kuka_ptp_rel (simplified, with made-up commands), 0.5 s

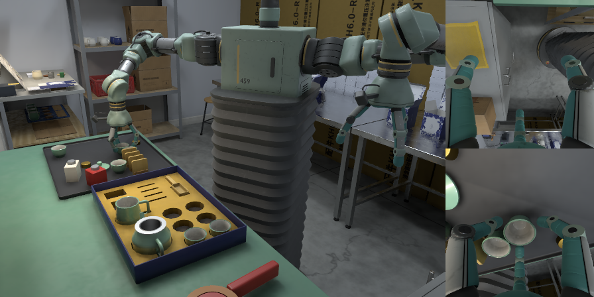R joints 86 107 -116 121 -126 75 -11, 203 -530 942, 0 0 -100, -99 -12 0, 66, tips 0 -41 146, 36 21 146, -35 20 146. L joints 123 75 -109 117 -118 121 -90, 376 403 1181, 0 0 -100, 0 -100 0, 142, tips 0 82 147, 71 -41 147, -71 -41 147. Torso joints 491. Base. Camera 1157 428 1456, -82 -43 -38, -47 88 0

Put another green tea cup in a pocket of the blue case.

R: GRIP(54.6)
R: SET_thumb({thumb_x 0.0, thumb_y 6.9, thumb_z 0.0})
R: SET_index({index_x -6.0, index_y -3.3, index_z 0.0})
R: SET_middle({middle_x 6.4, middle_y -2.8, middle_z 0.0})
